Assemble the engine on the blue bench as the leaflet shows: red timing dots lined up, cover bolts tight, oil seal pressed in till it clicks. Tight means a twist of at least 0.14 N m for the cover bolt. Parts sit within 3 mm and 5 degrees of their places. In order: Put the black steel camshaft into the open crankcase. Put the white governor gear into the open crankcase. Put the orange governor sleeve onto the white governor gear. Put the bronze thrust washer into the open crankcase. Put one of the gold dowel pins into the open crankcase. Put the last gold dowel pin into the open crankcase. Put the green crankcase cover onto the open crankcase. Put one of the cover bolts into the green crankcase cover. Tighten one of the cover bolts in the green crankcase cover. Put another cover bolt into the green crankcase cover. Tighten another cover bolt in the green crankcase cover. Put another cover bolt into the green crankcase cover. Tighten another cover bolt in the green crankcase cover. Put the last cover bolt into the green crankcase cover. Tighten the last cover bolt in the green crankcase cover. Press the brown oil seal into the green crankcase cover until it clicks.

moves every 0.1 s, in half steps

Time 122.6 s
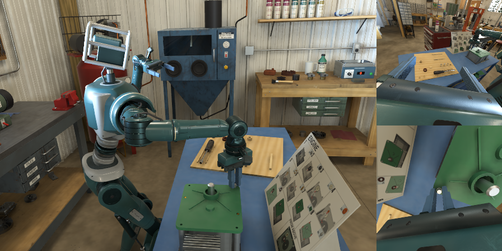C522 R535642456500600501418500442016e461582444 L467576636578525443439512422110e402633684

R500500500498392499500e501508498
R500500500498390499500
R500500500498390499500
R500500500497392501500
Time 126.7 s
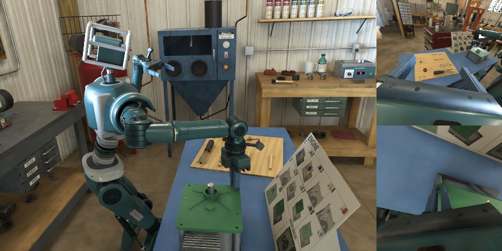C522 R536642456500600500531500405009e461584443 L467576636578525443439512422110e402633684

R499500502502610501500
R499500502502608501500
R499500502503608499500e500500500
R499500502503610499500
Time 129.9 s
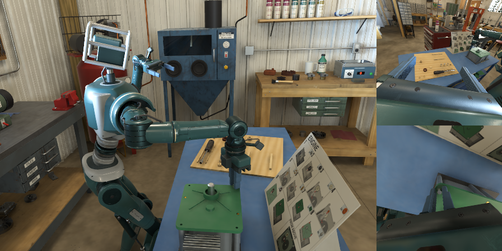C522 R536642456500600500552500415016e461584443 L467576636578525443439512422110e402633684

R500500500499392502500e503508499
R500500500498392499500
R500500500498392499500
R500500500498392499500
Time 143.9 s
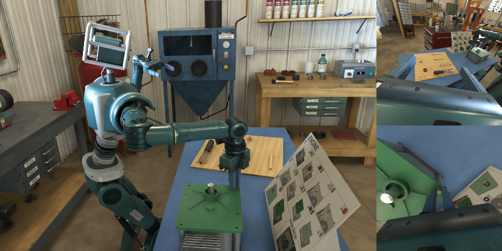C522 R535642456500600500562500578016e461585443 L467576636578525443439512422110e402633684

R500500500500398500500e503508499
R500500500500436500500
R500500500500476500500
hold
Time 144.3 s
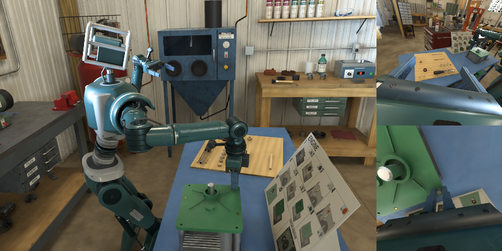C522 R535642456500600501528499596016e461586443 L467576636578525443439512422110e402633684

hold
R500500500500502500484
hold
hold
hold
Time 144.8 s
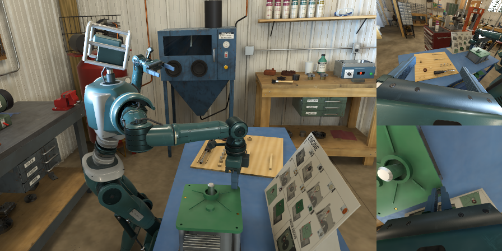C522 R535642456500600501529500596009e461586443 L467576636578525443439512422110e402633684

R500500500500506500500
R500500500500544500500
R502500501500584500500
R502500501500604500500
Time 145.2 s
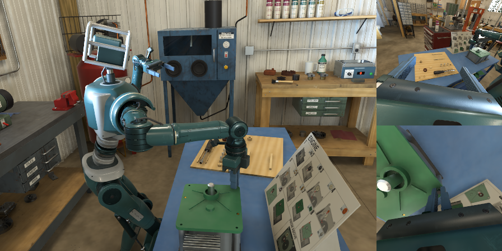C522 R535642456500600500557500582009e461586443 L467576636578525443439512422110e402633684

R500500500501608498500e500498500
R500500500503608499500
R500500500503608499500
R500500500500610500500e500500500
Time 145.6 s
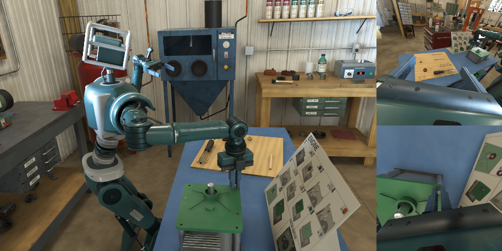C522 R535642456500600501599500517009e461585443 L467576636578525443439512422110e402633684

R500500500500608500500
R500500500502608501500
R499500502503608499500
R499500502501608498500e498502499
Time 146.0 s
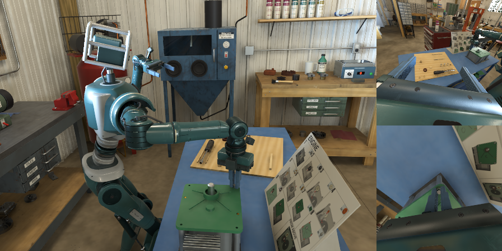C522 R536642456500600501580500440009e461584443 L467576636578525443439512422110e402633684

R499500502502608501500
R499500502502608501500
R499500502502608501500
R499500502502608501500
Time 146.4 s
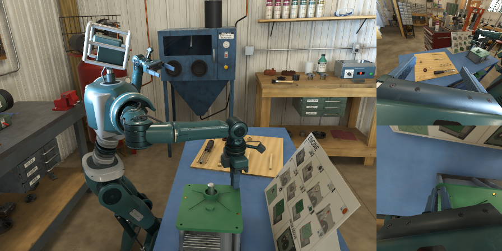C522 R536642456500600500513500401009e461584443 L467576636578525443439512422110e402633684

R499500502502608501500
R499500502502610501500e500500500
R499500502502608501500
R499500502502608501500
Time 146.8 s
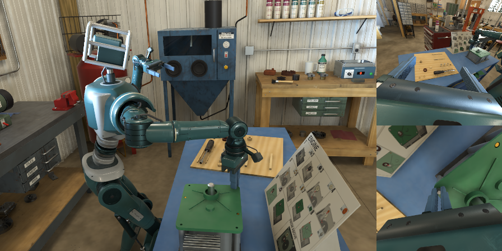C522 R536643456500600500438500422009e461583444 L467576636578525443439512422110e402633684

R499500502503608499500
R499500502503608499500e500500500
R501500503502610501500
R501500503502608501500
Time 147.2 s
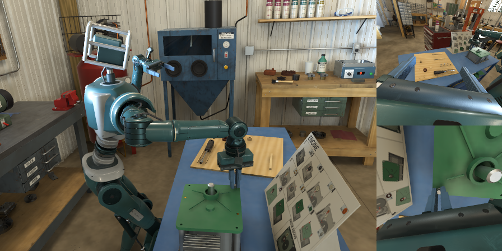C522 R535643456500600500400500490009e461582444 L467576636578525443439512422110e402633684

R501500503502600501500
R501500503503564499500
R499500502501526498500
hold
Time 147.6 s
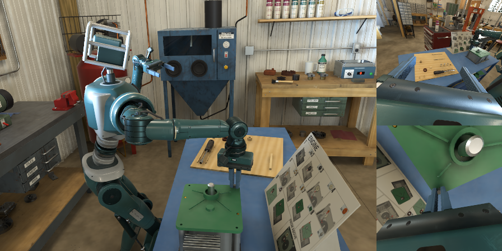C522 R535643456500600501407500537009e461581444 L467576636578525443439512422110e402633684

hold
R500500500
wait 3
R500500500500500500510
R500500500500500500509
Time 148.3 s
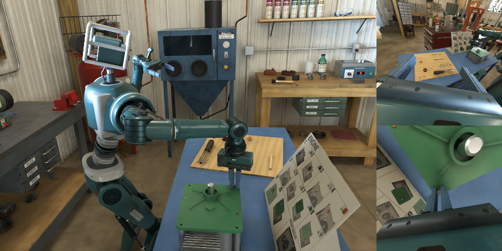C522 R535643456500600500407500538014e461581444 L467576636578525443439512422110e402633684

hold
hold
R500498500
R500482507
R503462517498496499500
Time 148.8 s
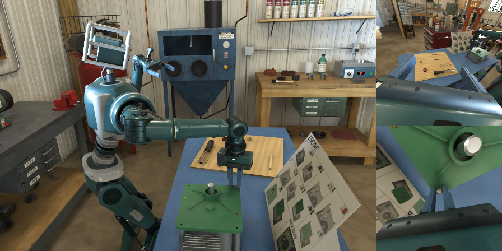C522 R536641456500600501407500538018e461581444 L467576636578525443439512422110e402633684

R515464537496486492500
R529478557490476486500
R537490559488472482500
R538494553488474479500
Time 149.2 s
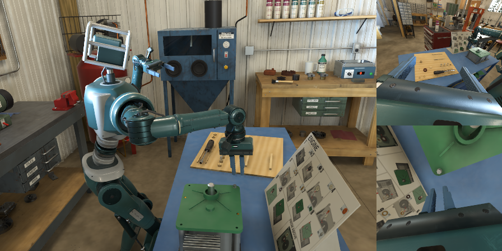C522 R541636466509599495403510523018e464582445 L467576636578525443439512422110e402633684

R539498549488474479500
R539500549486472478503
R538500551488472479500
R537500552489470480500
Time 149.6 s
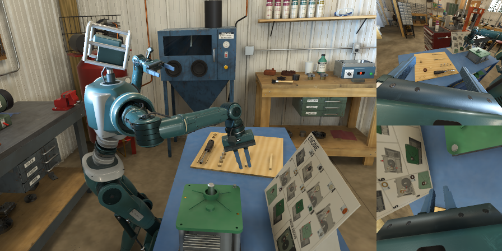C522 R549635477526596489404527502021e469584446 L467576636578525443439512422110e402633684

R535504556489468485500
R532506559491468489500
R526506564492466494500
R519508567493464500500
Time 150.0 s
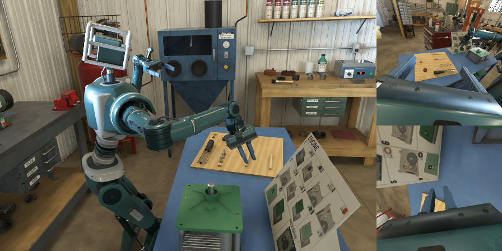C522 R556636490537592490409534477021e476589448 L467576636578525443439512422110e402633684

R510508570494464501500
R501510569494464501500
R494510569493464500500
R488512567493464500503
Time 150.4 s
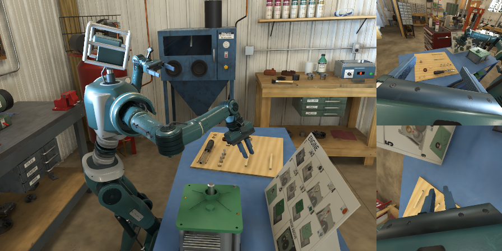C522 R556638505538592496419532451021e484595452 L467576636578525443439512422110e402633684

R481512567494464501500
R476512566493464503500
R471514563492464504500
R468514560493466510500
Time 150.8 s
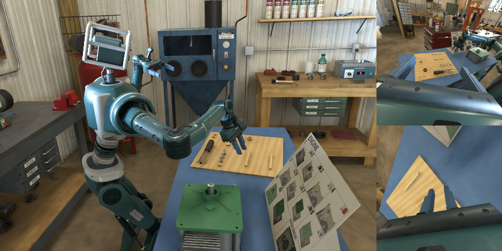C522 R551641519537593501434527430024e489600456 L467576636578525443439512422110e402633684

R467516558494468515500e532520527
R467516555495468518500
R466516552492470522500
R466518549493472524500
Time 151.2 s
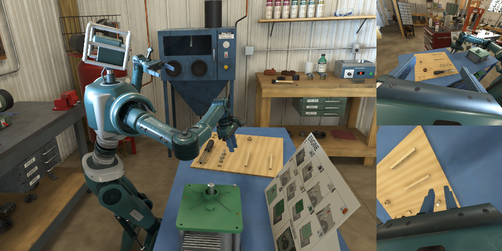C522 R544644530524597504450515415024e496605463 L467576636578525443439512422110e402633684

R465520551493474524500
R465522551493474524500
R466530557494472523500
R470538562495472518500
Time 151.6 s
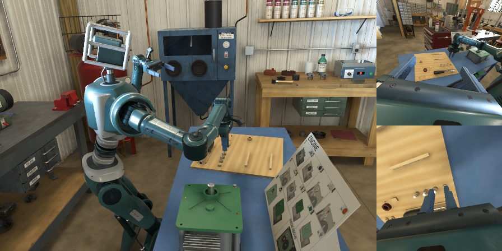C522 R537649542505600502467504406024e504611473 L467576636578525443439512422110e402633684

R477546550496480512500
R490548532
R497534515
R499516504
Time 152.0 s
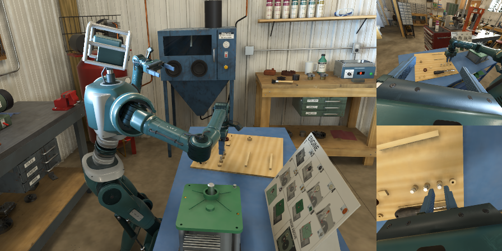C522 R534658549500600500475500403024e507616480 L467576636578525443439512422110e402633684

hold
hold
hold
R498512499500504500500
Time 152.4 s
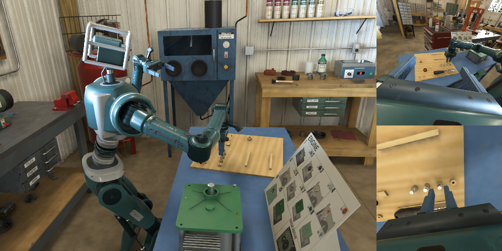C522 R534659550500600501475501403024e507616480 L467576636578525443439512422110e402633684

R498524499500508500500
R498530499
R498524499
R500514500500502500500
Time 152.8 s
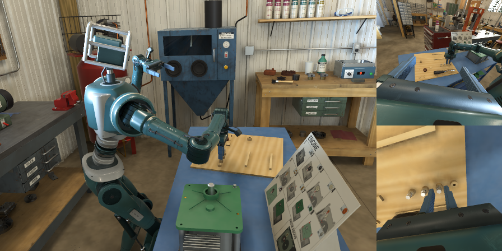C522 R533664549500600500472500404024e506618479 L467576636578525443439512422110e402633684

R500504500
hold
R500500500500500500476
R500500500
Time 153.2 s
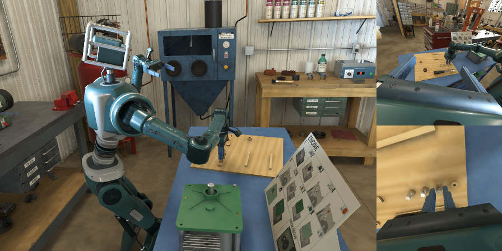C522 R533665549500600500471500404014e506618479 L467576636578525443439512422110e402633684

hold
hold
hold
hold
R500488500
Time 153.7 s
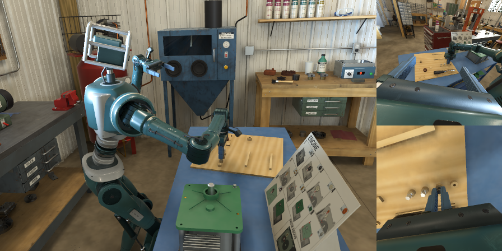C522 R533665549500600500471500404009e506618479 L467576636578525443439512422110e402633684

R500472500
R499452497
R500438490500498500500
R497436462499486494500
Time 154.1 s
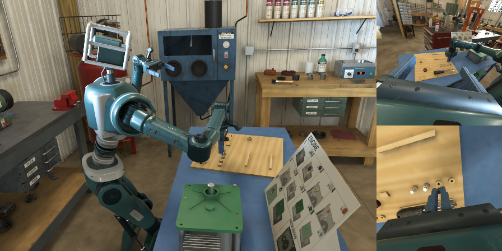C522 R533655549500600500471500404009e507615479 L467576636578525443439512422110e402633684

R499440434501474488500
R501450421501468484500
R506462421501468481500
R511472425496468481500
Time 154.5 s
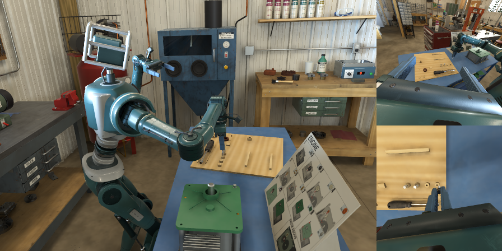C522 R534645533511599503493503400009e498606464 L467576636578525443439512422110e402633684

R512476426495468479500
R513476429492470480500
R512478430489470480500
R512482430486470481500
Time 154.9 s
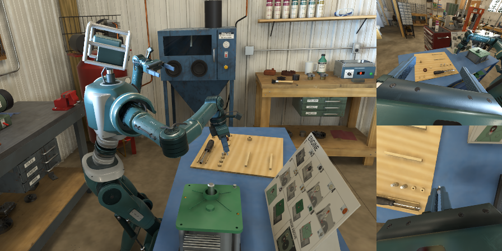C522 R536639518525597502516497401009e484596453 L467576636578525443439512422110e402633684

R513482429484470484500
R511482428482468487500
R508484428481468492500
R507484427479468495500
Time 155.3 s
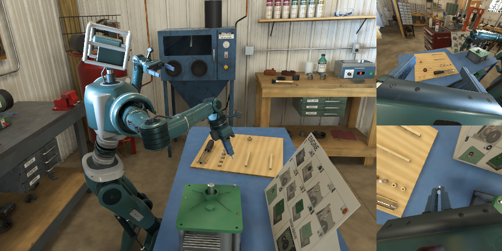C522 R539636502534594497538483409009e471586446 L467576636578525443439512422110e402633684

R504484427478468500500
R503486429479468502500
R501486428479470505500e462484491
R497488427479470505500
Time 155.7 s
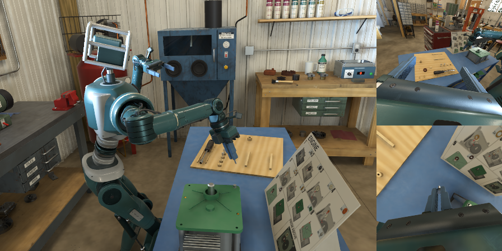C522 R539633487535593491558471424009e462581444 L467576636578525443439511422110e402633684

R495488431479470505500
R492488431478468507500
R489488432479468510500
R485488431479470510500
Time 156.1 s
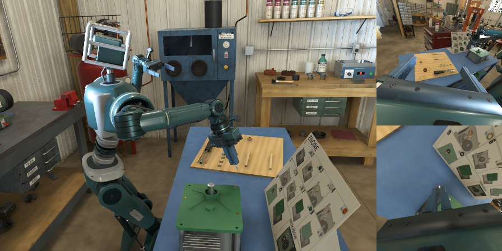C522 R538630472533593485575465444009e454576443 L467576636578525443439512422110e402633684

R479488432479470510500
R473488433480468511500
R470490435482468512500
R467492436484468513500
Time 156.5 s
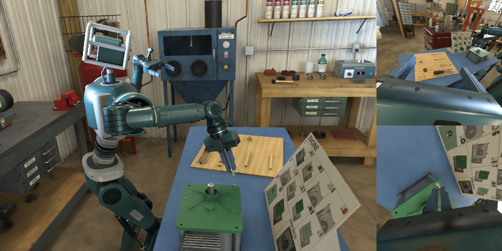C522 R532628457530593479588465468009e445572444 L467576636578525443439512422110e402633684

R463492438484470516500e460494502
R458492442487470518500
R454494444491468520500
R452494447495468521500
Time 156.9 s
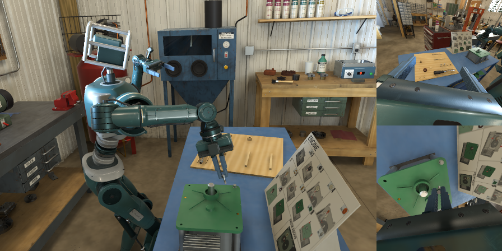C522 R524626445523595477597475493009e437571444 L467576636578525443439512422110e402633684

R449496448500470522500
R448498449504470522500
R444498451507470522500
R444498451511470520500
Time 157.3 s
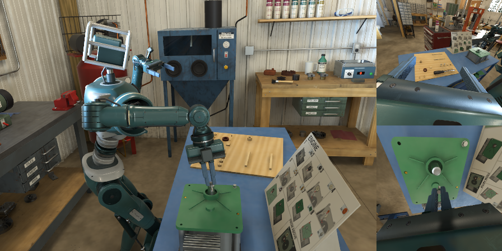C522 R512626434512598484598490515009e430570445 L467576636578525443439512422110e402633684

R442502450512468518500e476514500
R440506446513468516500e480518498
R439508441511468515500e481516499
R437516432511472512500
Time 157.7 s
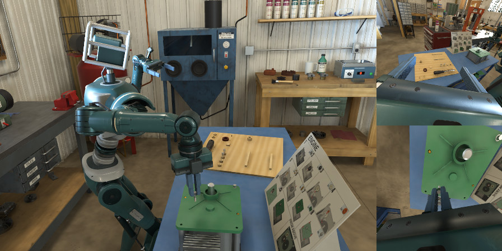C522 R499626422503600495593499537009e425574445 L467576636578525443439512422110e402633684

R441528430509476508500
R462540447505484503500
R481546467
R495530487
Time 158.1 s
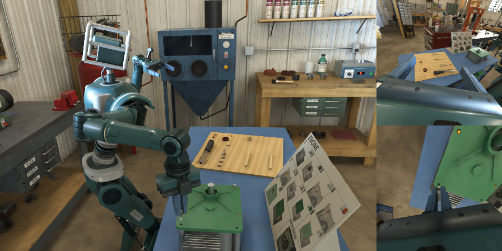C522 R491634411500600501588500548009e424578445 L467576636578525443439512422110e402633684

R499510497
hold
R500500500
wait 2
R501502503
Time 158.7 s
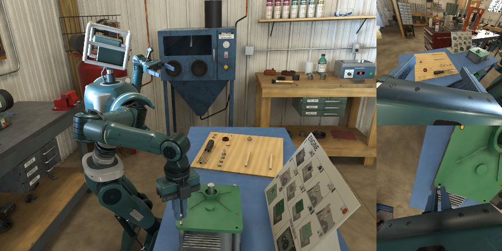C522 R491636410500600500588500548009e424578444 L467576636578525443439512422110e402633684

R501504506
R501506506
R499508504
R501510503
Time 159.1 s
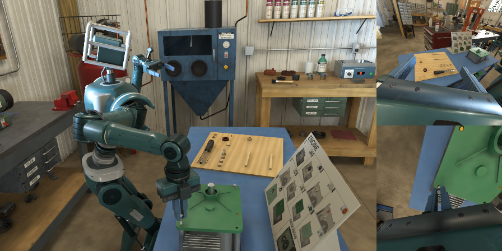C522 R491637411500600500588500548009e423578444 L467576636578525443439512422110e402633684

R500510500
R500510500
R500512500
R500512500
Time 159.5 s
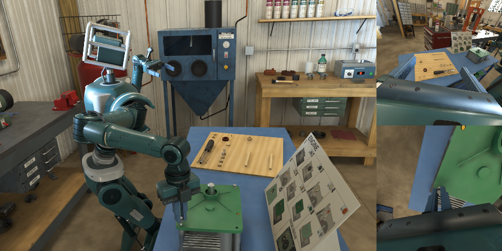C522 R491639411500600500588500548009e423579444 L467576636578525443439512422110e402633684

R500510500
R500510500
R500512500
hold
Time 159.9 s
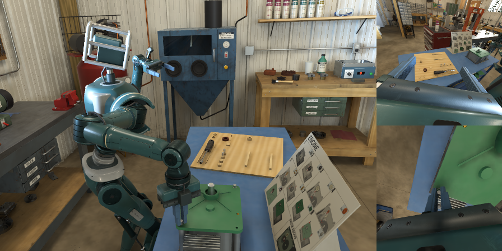C522 R491641411500600500588500548009e423580444 L467576636578525443439512422110e402633684

R500500500
hold
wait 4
R500500500500514500500
R500500500500534500500
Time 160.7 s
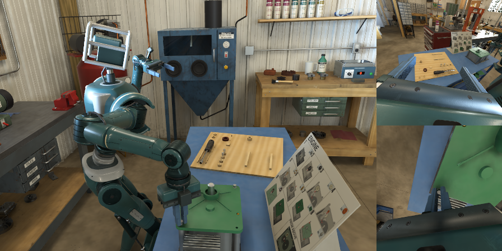C522 R491641411500600500590500544009e423579444 L467576636578525443439512422110e402633684

R500500500500566500500
R500500500500596500500
R500500500501608498500e503486502
R500500500501610498500
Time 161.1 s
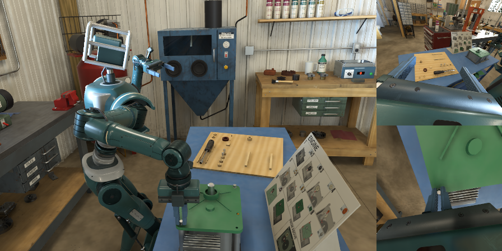C522 R491641411500600500599500484009e424576445 L467576636578525443439511422110e402633684

R500500500501612498500
R500500500501612498500
R500500500501610498500e507482505
R500500500501610498500
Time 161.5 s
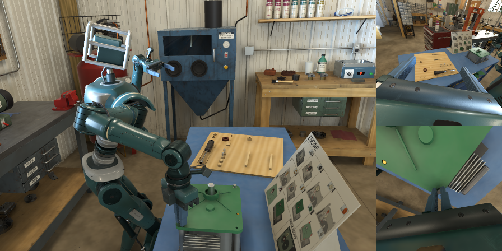C522 R491642411500600500555500417009e426572446 L467576636578525443439512422110e402633684

R500500500501612498500
R500500500501612498500e508480506
R499500502503612499500
R499500502503612499500
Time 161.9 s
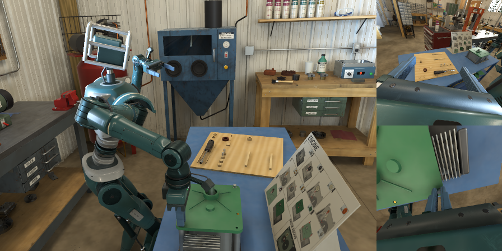C522 R491642411500600500476500403009e428567447 L467576636578525443439512422110e402633684

R499500502500610500500
R501500503500610500500e514476507
R501500503502610501500
R501500503503612499500
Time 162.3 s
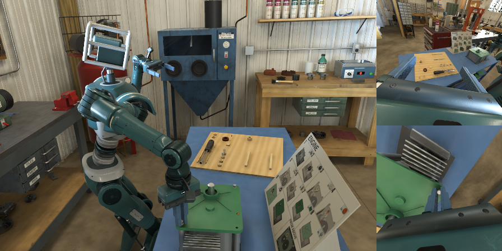C522 R491642411500600500413500451009e431561449 L467576636578525443439512422110e402632684

R501500503501612498500
R501500503501612498500
R501500503503610499500e524476512
R501500503503610499500
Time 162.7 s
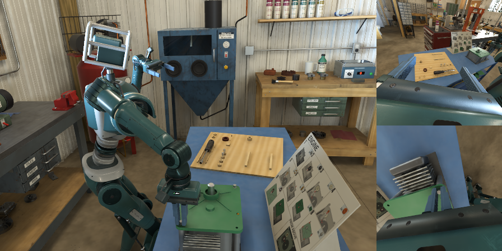C522 R491642411500600500405500532009e436555452 L467576636578525443439512422110e402633684

R502500504501610498500
R502500504500610500500e530474516
R502500504503610499500
R503500502501604498510
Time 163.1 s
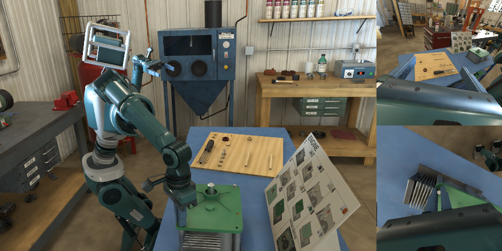C522 R491642411500600500458500591009e442550455 L467576636578525443439512422110e402633684

R503500502501566498507
hold
R498500499500504500500
R498500499500492500500
